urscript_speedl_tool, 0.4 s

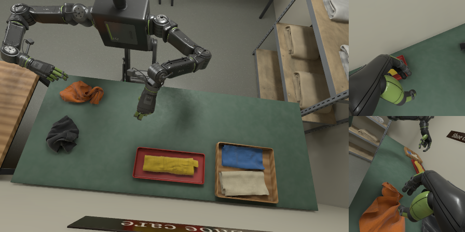R -557 847 515, 40 92 -4, 86 -38 -34, 32, tips 15 23 124, 24 70 125, 6 70 125, -10 40 66, -21 39 59. L -115 765 296, -35 94 3, 10 1 100, 33, tips 15 -23 124, 24 -71 126, 6 -71 125, -10 -40 66, -22 -39 60. Base. Camera 1005, 8 94 33, 100 -8 0

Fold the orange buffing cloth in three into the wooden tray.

speedl(in_tool([0.041, -0.079, 0.063, -0.14, 0.15, -0.53]), a=5) # right
rq_move(170) # right
set_thumb([0.000, 0.000, 0.000]) # right
set_index([0.000, 0.000, 0.000]) # right
set_middle([0.000, 0.000, 0.000]) # right
set_ring([0.000, 0.000, 0.000]) # right
set_little([0.000, 0.000, 0.000]) # right
speedl(in_tool([0.000, 0.000, 0.000, 0.00, 0.00, 0.00]), a=5) # left
rq_move(166) # left
set_thumb([0.000, 0.000, 0.000]) # left
set_index([0.000, 0.000, 0.000]) # left
set_middle([0.000, 0.000, 0.000]) # left
set_ring([0.000, 0.000, 0.000]) # left
set_little([0.000, 0.000, 0.000]) # left
set_base([0.000, 0.000, 0.000])
